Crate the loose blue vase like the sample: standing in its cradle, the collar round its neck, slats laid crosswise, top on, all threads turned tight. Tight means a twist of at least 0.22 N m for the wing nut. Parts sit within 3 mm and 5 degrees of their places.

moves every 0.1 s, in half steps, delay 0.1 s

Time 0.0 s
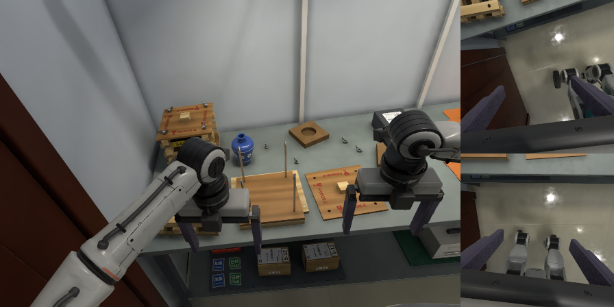C541 R563647339499600500599501488128e634598325 L479642333500600500599500488128e434586274

hold
R500506500 L500506500
R500518500e500518500 L500518500e500518500
R500534500e500536500 L500534500e500536500
R500546500e500544500 L500546500e500546500
R500552500e500548502 L500552500e498548500
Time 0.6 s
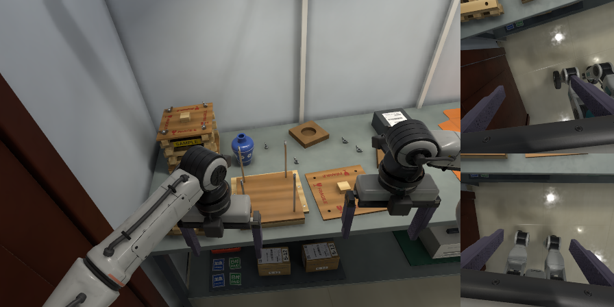C541 R563651339499600500599501488128e634602325 L479647333500600500599500488128e434590274

R500548500e500544502 L500548500e498544500
R500538500e500538500 L500538500e500538500
R500536500e500536500 L500536500e500538500
R500530500e500534498 L500530500e502534500
R500518500e498524498 L500516500e504522499
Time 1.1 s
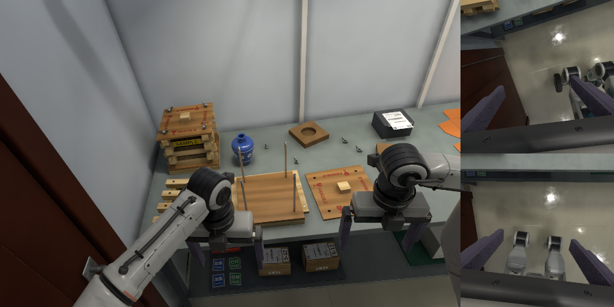C541 R563663339499600500599501488128e635614325 L479659333500600500599500488128e433602274

R500504500 L500504500
hold
hold
hold
L500476500
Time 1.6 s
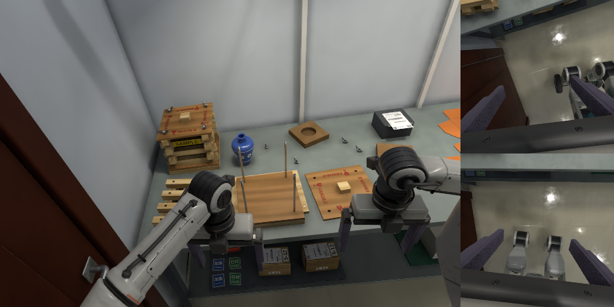C541 R563666339500600500599500488128e634617325 L479661333500600500599500488128e434605274

L500450500
L500430500
L500418500
L500414500
L500420500
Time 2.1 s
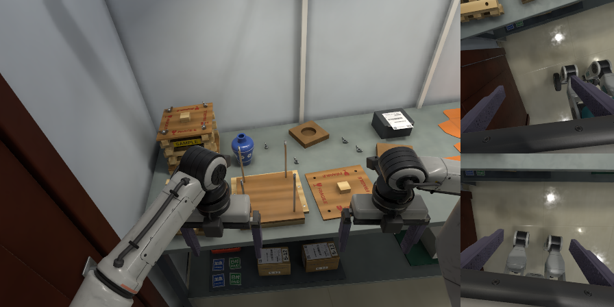C541 R563666339500600500599500488128e634617325 L478644333500600500599500488128e438597272

L500436500
L500456502
L500478500
L500494500
L500500500
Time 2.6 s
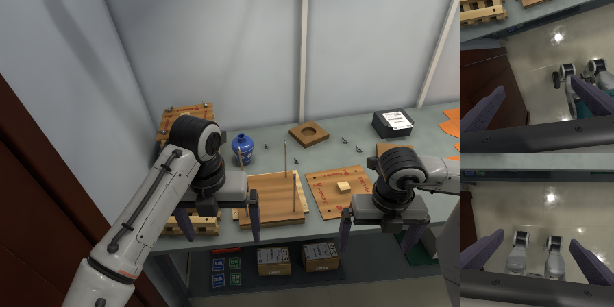C541 R563666339500600500599500488128e634617325 L479631333500600500599500488128e443589272

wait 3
L498500498
L493502495502498498500
L491502494501498494500
L488502492501498494500e489514484
L486504491503498493500e490514480
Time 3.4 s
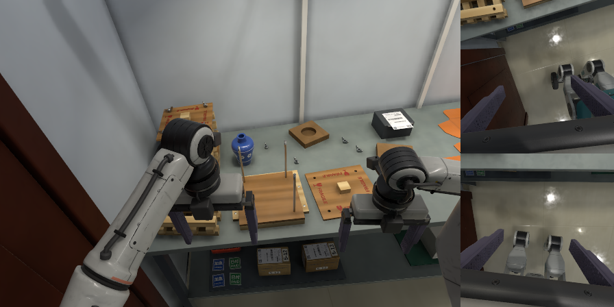C541 R563666339499600500599501488128e634617325 L477631332502600501599498489128e442591271

L485506489502496491500e485520478
L485508489502496489500e481526479
L485510487502498487500e480530480
L487514486502500487500e480534480
L489516486503500487500e480538482
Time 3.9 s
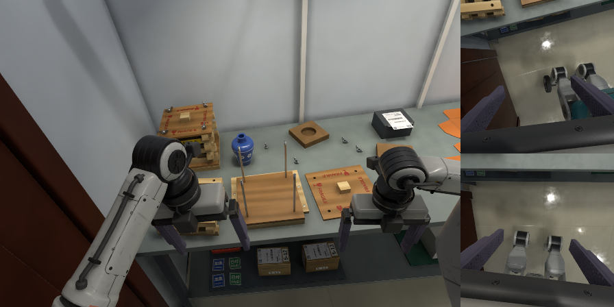C541 R563666339499600500599501488128e634617325 L473633329513599503599487491128e437598265

L491516487503500485500e478544484
L494518489503504483500e479546488
L500522492503506483500e480548494
L507522493502508481500e482550500
L513522493502510481500e483552506
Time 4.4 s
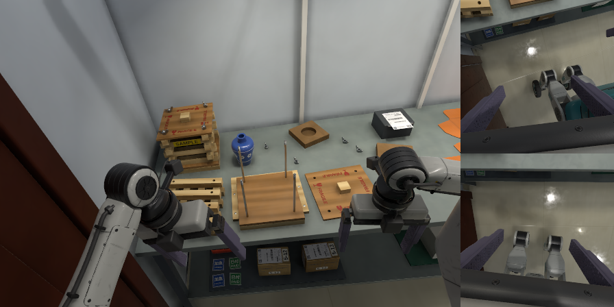C541 R563666339499600500599501488128e634617325 L472639326529596506595472487128e431611261

L518522496503512483500e484554513
L524520499503516485500e486554523
L531518502503518485500e489552527
L537516503503522485500e492546532
L541514502504524489500e496540540
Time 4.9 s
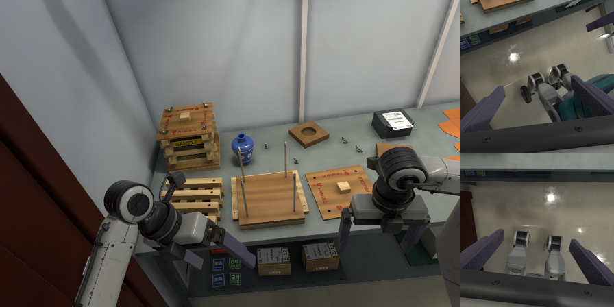C541 R563666339499600500599501488128e634617325 L479644326545589503586457473128e427626265

L545510501504526491500e497534546
L547506503505526493500e500528551
L549502502505528497500
L549500500506530499500e511514555
Re500498498 L548496496508530500500e510502551
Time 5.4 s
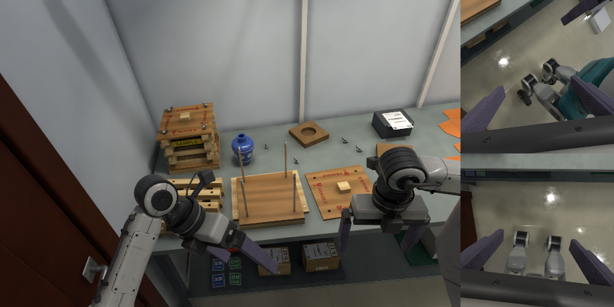C541 R563666339500600500599500488128e634617325 L492646326550586495573454450128e427635278

L546496495509528504500e514494548
L546492495510530508500e517482554
L542492494508528511500e518474547
L537494490509524513500e519470541
L531492490509522514500e520466537
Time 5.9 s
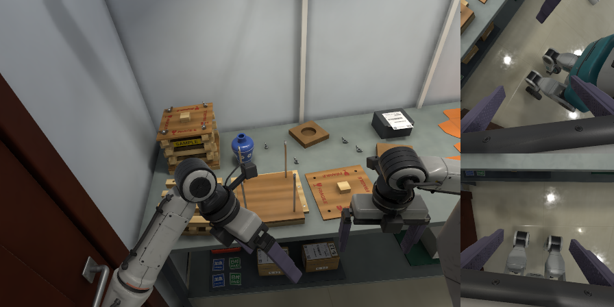C541 R563666339500600500599500488128e634616325 L504645324541590489560464428128e431632292

L527492490509522514500e521460531
L521494492509520516500e519456523
L517494492509516516500e518456517
L513494493509514516500e519458514
L509496492508512517500e518460511
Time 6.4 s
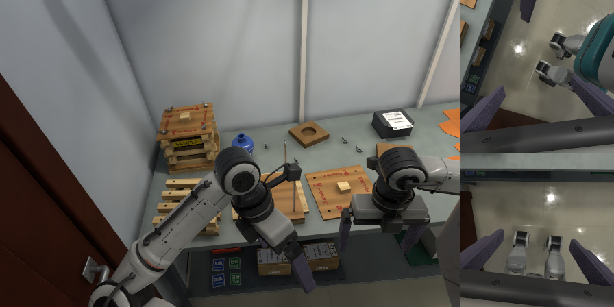C541 R563666339500600500599500488128e634616325 L510643322524597491549480415128e437621300

L505496493508510517500e518460507
L503496495507508515500e515462501
L501496496507506515500
L499496496507504513500e514468497
L497496496504504511500
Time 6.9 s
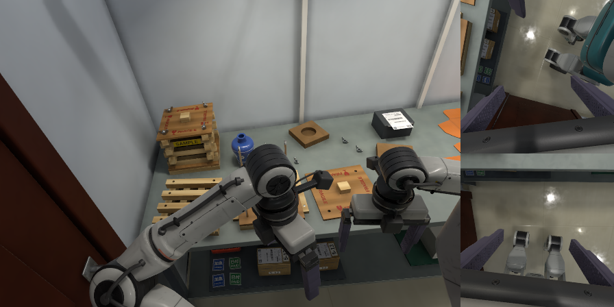C541 R563666339500600500599500488128e634616325 L511642320508600497544494411128e441610302

L497496496504504509500e509476494
L498498498504502507500
L500498498503500505500
Le503490495
hold
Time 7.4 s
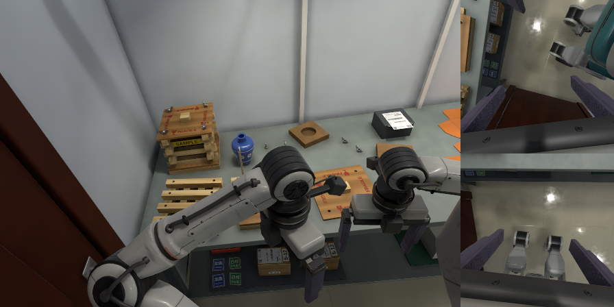C541 R563666339500600500599500488128e634616325 L511641320500600500543500410128e444604301

L500500500500502500500
hold
hold
R504498499500498500460
R519492492504492499460e521486492
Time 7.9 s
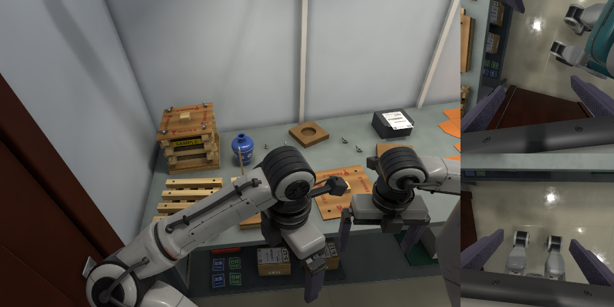C541 R563666339499600500599501488128e634616325 L511641320500600500542500409128e444603301

R535486483510484500460e541468481
R550478475514476499500e558464474 L500498500
R560474473514472499500e569462466
R561474471515472501460e572472463
R561472471516472501472
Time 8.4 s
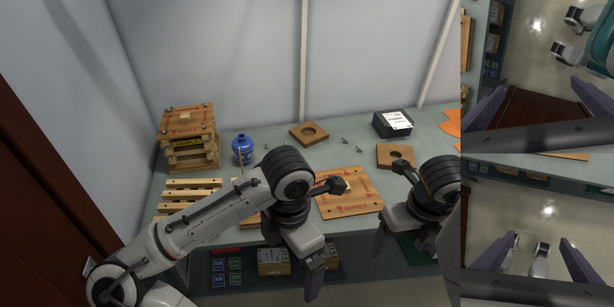C541 R575660334498599512600501508078e647609319 L510641320500600500542500409128e444603301

R561472471516470501500
R560472472515470501500
R559472470513472503500
R559474470513472505500
R559474470513470505500
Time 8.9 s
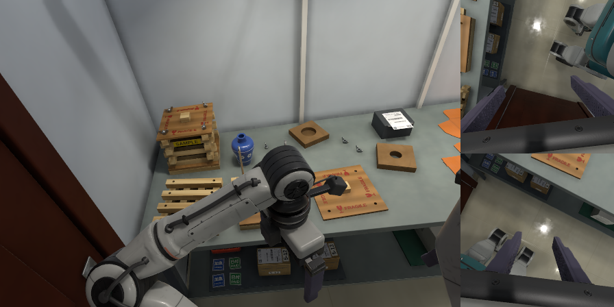C541 R592652325490596526593500536060e668609308 L510641320500600500542500409128e444603301

R555474470513472505500
R544478477511478504500e555520442
R529484484507484503500
R515492493502492502500
hold
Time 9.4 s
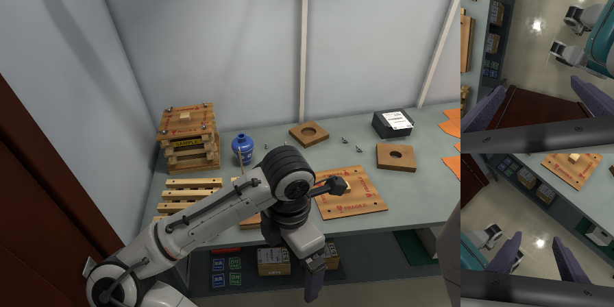C541 R604647319479592533584500555060e685616292 L510641320500600500542500409128e444604301

R500500500
hold
hold
B506500504
B517500510
B530500517
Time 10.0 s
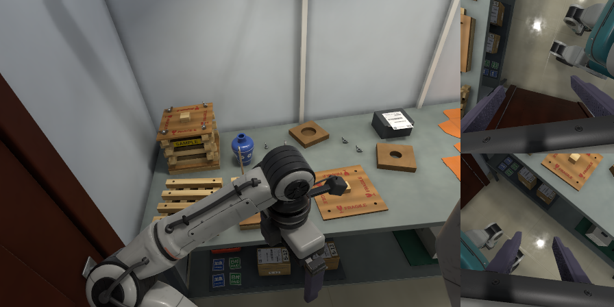C541 R604646319479592533583500555060e686616293 L510641320500600500543500410128e444603301

B541501523
B550502529
L498502500 B556502533
B560502536
B562502537
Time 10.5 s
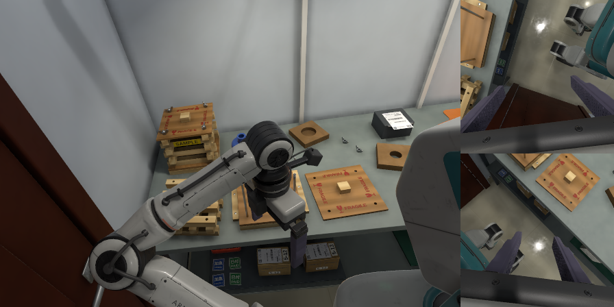C541 R598647347476592531578500563060e682616328 L505641338500600500551500414128e440604313

R498500500 B562502536
B559502534
B554502532
B546501528
B536500522
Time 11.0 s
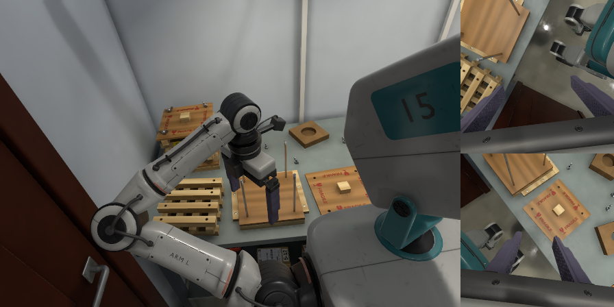C541 R585647385472592527569500573060e672616377 L494641364500600500562500422128e434604329

B526500515
L502498498 B514500508
R502500498
hold
hold
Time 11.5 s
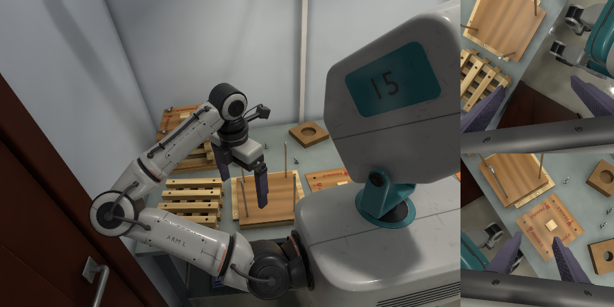C541 R580647398471592525565500576060e666616395 L490641372500600500566500425128e431603335

hold
hold
hold
hold
B500500510
B500500527
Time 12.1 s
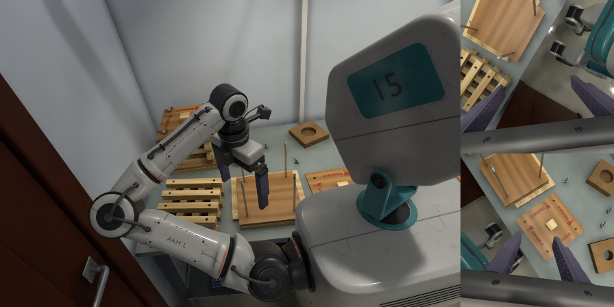C541 R580647397470592525565500576060e666616394 L490641372500600500566500425128e432603335

B500500543
L498500498 B500500552
R498500500 B500500552
B500500544
B500500527
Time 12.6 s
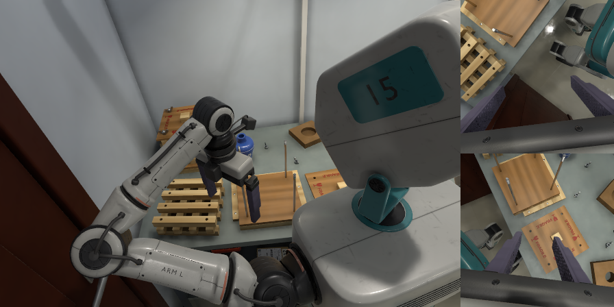C541 R567647399467592520552500585060e653616410 L482641360500600500577500436128e430604314

hold
R502500500 L502500502
R502500500
hold
R500500500
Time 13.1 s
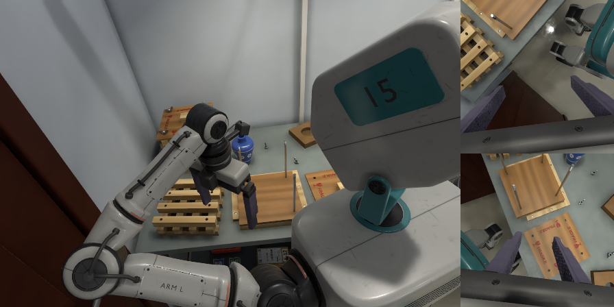C541 R563647400466592519548500588060e648616414 L480641356500600500580500440128e430603308

hold
hold
L488514523500508500460
L477528548500518500460
L468538564500524500460
L464544575500528500460
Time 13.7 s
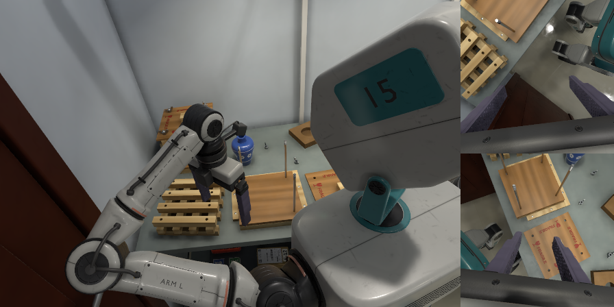C541 R563647400466592519548500588060e648616414 L477645363500600500574500433112e430605311

L463546577500528500460e497516535
L461548579502528502460e501514535
L461548579502530502500e502516538
L461546579502530500500e503518542
L461546581502530500500e504516542
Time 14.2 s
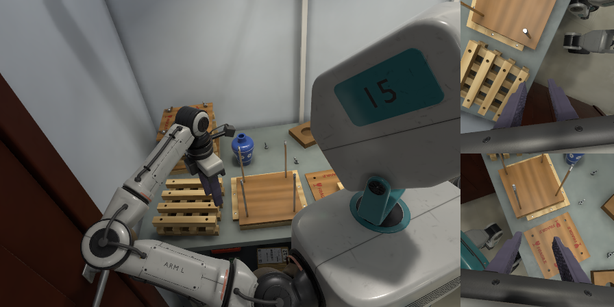C541 R563647400466592519548500588060e648616414 L466658385500600499553499415042e429610321

L461546579502530502500
L461546581502530502500
L461546581502530502500
L461546581504528501500
L461546579504528501500e521516551
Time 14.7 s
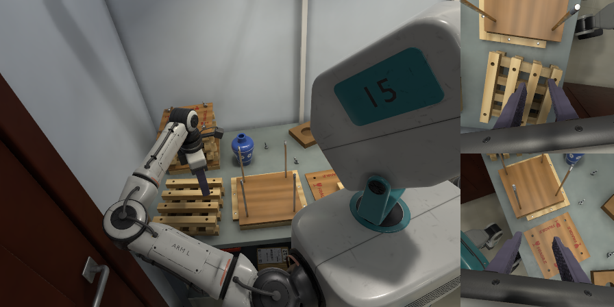C541 R563647400466592519548500588060e648616414 L455671407500600499527499404042e432615335

L461546579502530502500e528514558
L461544581502530502500
L461544581502530500500
L463542577502528502500
L472534563502522502500
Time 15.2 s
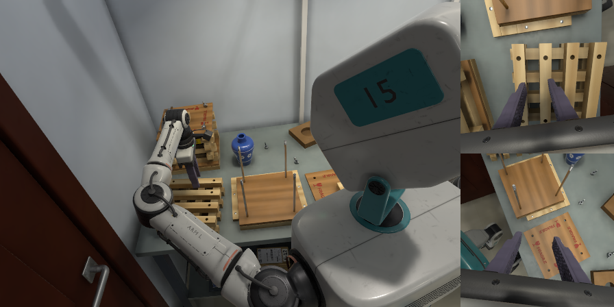C541 R563647400466592519548500588060e648616414 L446683426501600499502499400042e440622352

L481524547504516501500
L489512527504510501500
hold
hold
hold
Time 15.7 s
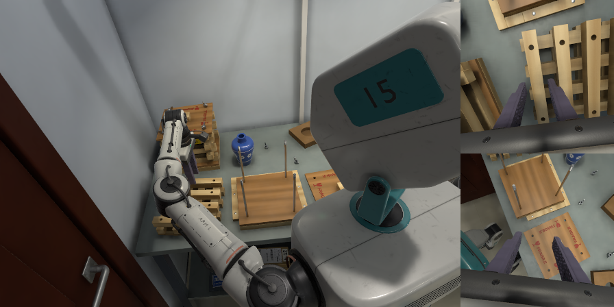C541 R563647400466592519548500588060e648616414 L441689436500600500488500401042e448626362

hold
L498516500500498500500
L498532500
L500536498
L500526500
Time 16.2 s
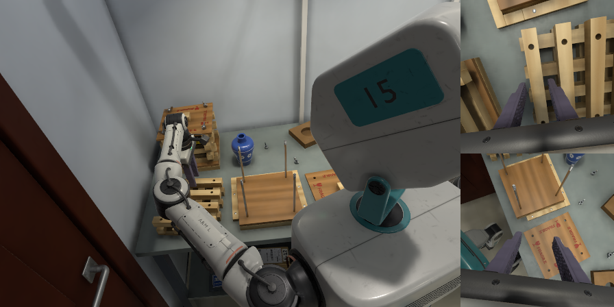C541 R563647400466592519548500588060e648616414 L441693436500600500489500401042e448628362

L500512500
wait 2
L500500500500500500460
L500500500500500500460
L500500500500500500460
hold
L500500500500500500461
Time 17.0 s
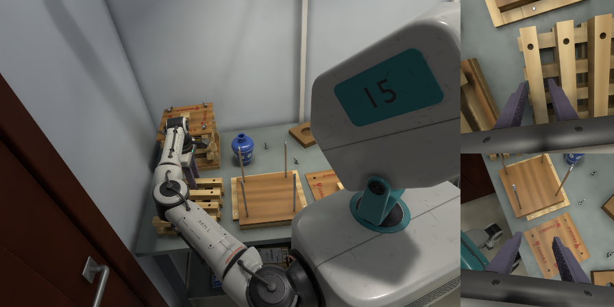C541 R563647400466592519548500588060e648616414 L441696436500600500489500401039e447630361

hold
hold
hold
L504472499e502482500
L511446496e501468496
L537438482e490462482
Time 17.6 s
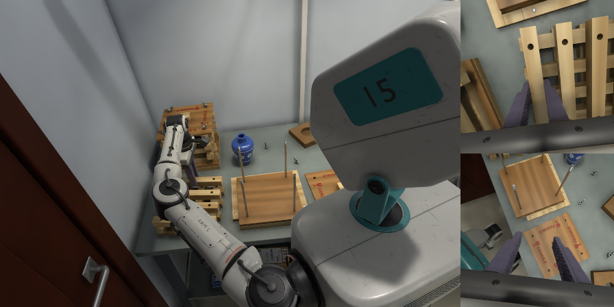C541 R563647400466592519548500588060e648616414 L441692436500600500489500401025e447628361

L561446467500498500500
L574448461
L578450460498498498500
L580452461498496498500
L580452461
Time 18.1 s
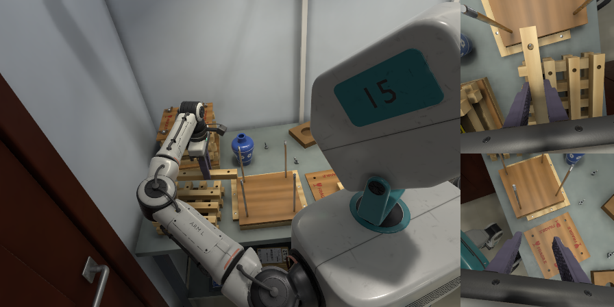C541 R563647400466592519548500588060e648616414 L459677427499600500491500400025e443619354

L578448464500498498500e504468491
L578446470500498498500e514462499
L571436490498496498500
L564428512
L557426531500496500500
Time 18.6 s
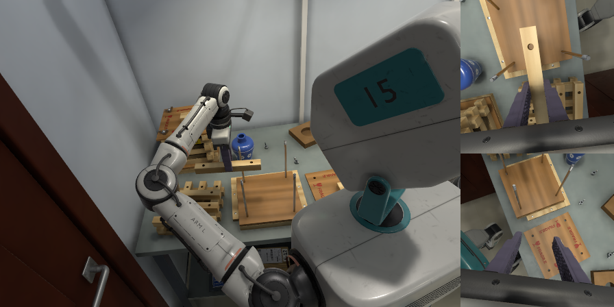C541 R563647399466592519548500588060e648616414 L478663420500600500494500400025e446610354

L555432542500496500500
L560452553500496500500
L568474562502494500500e594484550
L571494567502494502500e602496549
L568506564502494502500e605510546
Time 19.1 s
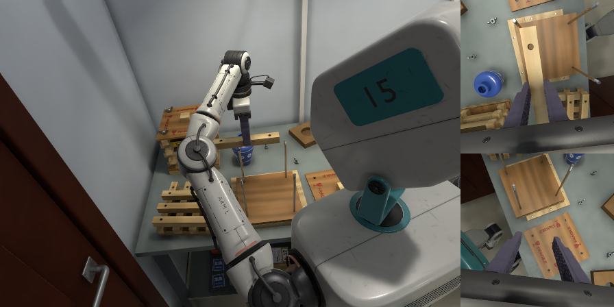C541 R563647400466592519548500588060e648616414 L497648434500600499499499400025e468603367

L554512552502494500500e595516536
L537510539
L519506521
hold
hold
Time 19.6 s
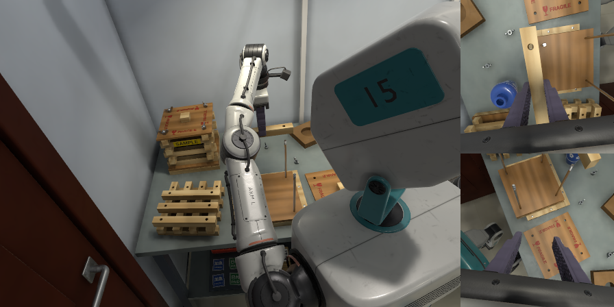C541 R563647400466592519548500588060e648616414 L508650445500600500502500400025e491607376

L498500500
L500500498
L502502487
L501502475
L498502470
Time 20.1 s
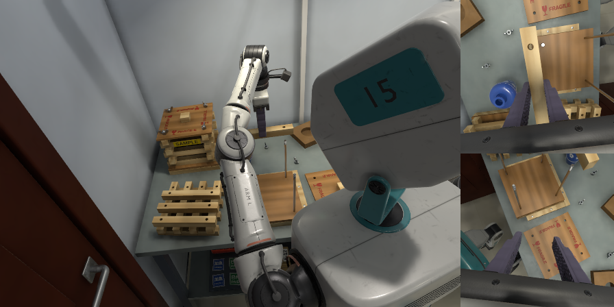C541 R563647400466592519548500588060e648616414 L508651444500600500502500400025e488606375

L500504471
L502508481
L501510494
L500514500
L500518500
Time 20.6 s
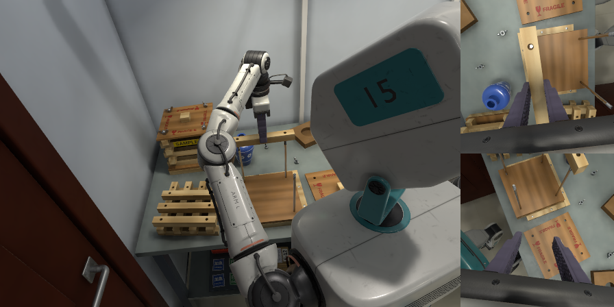C541 R563647400466592519548500588060e648616414 L508653438500600500502500400025e478605372

L500534500
L498554500
L498568500e476524503
L500574500e478524502
L502576500e480530504
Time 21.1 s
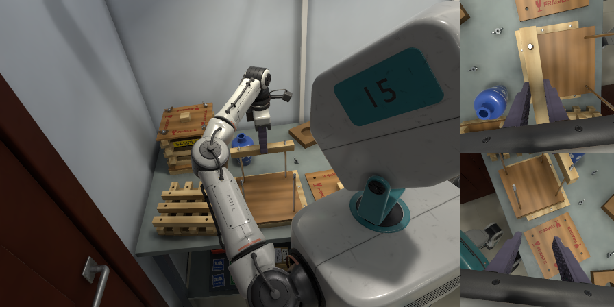C541 R563647400466592519548500588060e648616414 L508666438500600500502500400025e473610373

L500576500e483534506
L498574500e485534505
L500574500e489534506
L500574500e489536504
L500572500e493532506
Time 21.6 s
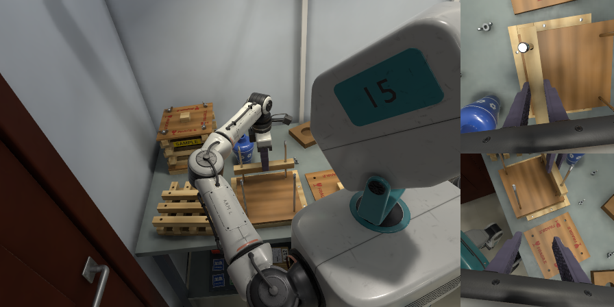C541 R563647400466592519548500588060e648616414 L508687438500600500502500400025e469619374

L500556500
L500538500500500500511
L500520500
hold
hold
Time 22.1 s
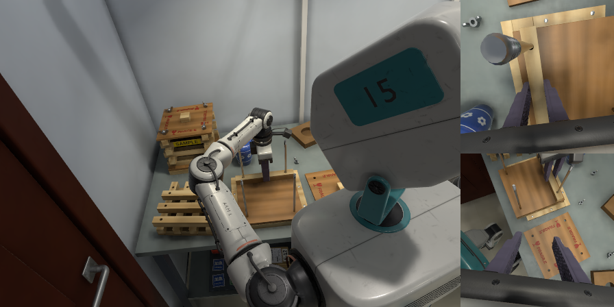C541 R563647400466592519548500588060e648616414 L508699438500600500502500400025e468626375

hold
hold
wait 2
R497514525500504500500 L494472493500500500506
R495528554500510498500 L487442486500502500500
R493538575497514496500 L476424474
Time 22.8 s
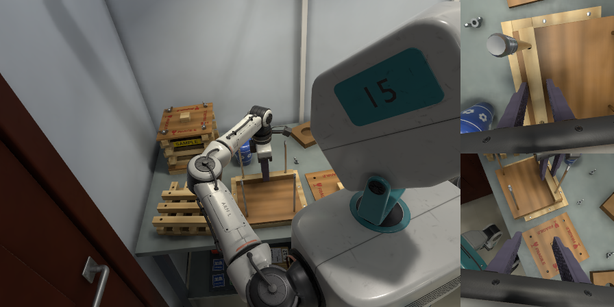C541 R562649403467592520550500587060e648617414 L507694437500600500502500400036e467625374

R491546586497516496500 L466420462500502500500e463454469
R492548589500518498500 L461416459500502500500e462452463
R492548591500518498500 L461416457498504500500e466458462
R490548592500518498500 L461416459498504500500e470462461
R490548592499516496500 L457420462e472466463
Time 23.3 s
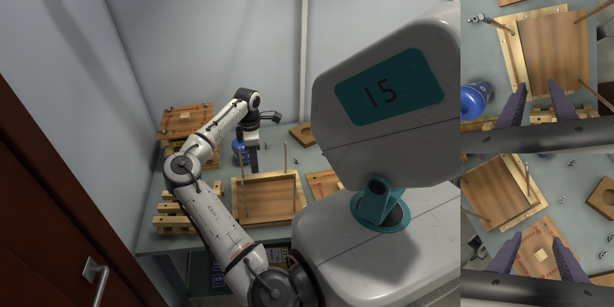C541 R560662427473594521563501578060e648626417 L498672427500600500499500400042e457613365

R490546592500516498500 L436446476498504500500e470482465
R490546592500518498500 L415480493e467500470
R490548590500518498500 L406516499498504500500e462518473
R488548590500518498500 L406538501500504500500e463524477
R490548592500516498500 L410550500500504500500
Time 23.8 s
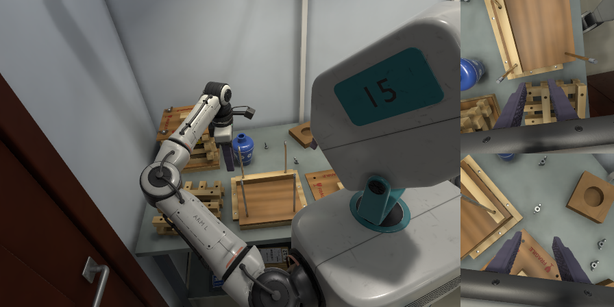C541 R558675452479595523575500566060e643632420 L477665422500600500495500400042e448610355

R490546592500516498500 L412554500500504500500
R488546590498518498500 L414556499500504500500
R488546590498518498500 L414556499500504502500
R488546592500518500500 L416556499500504502500
R490546592500518500500 L418552500500504500500e485522487
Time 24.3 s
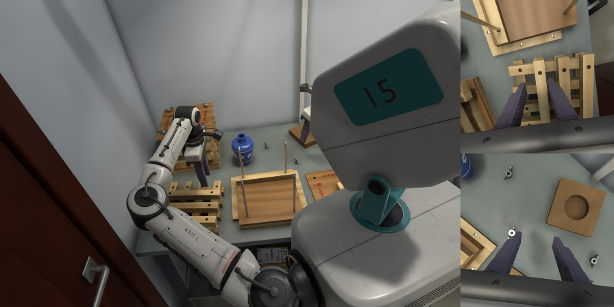C541 R555689478485596523585500553060e630637424 L453680422500600500491500400042e439619349

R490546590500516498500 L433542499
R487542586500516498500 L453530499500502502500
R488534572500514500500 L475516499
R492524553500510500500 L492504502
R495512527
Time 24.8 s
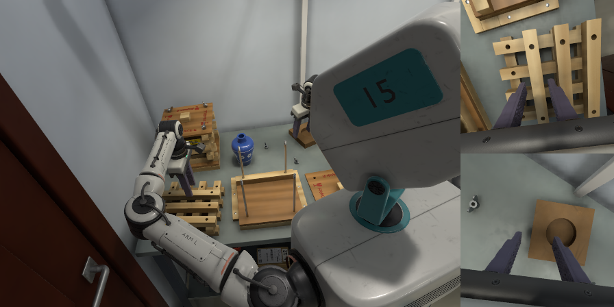C541 R553701499490597521591500541060e609640427 L439689422500600500489500401042e436624347

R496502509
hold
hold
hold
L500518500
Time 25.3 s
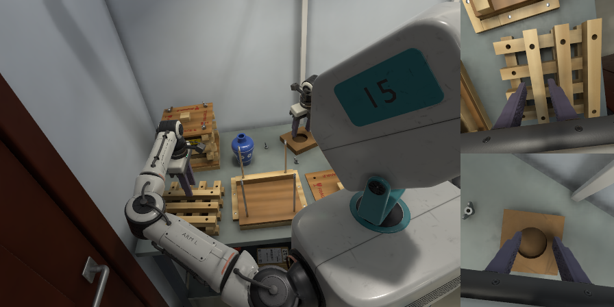C541 R553702501491597522592500540060e604640426 L439689422500600500489500401042e436624347

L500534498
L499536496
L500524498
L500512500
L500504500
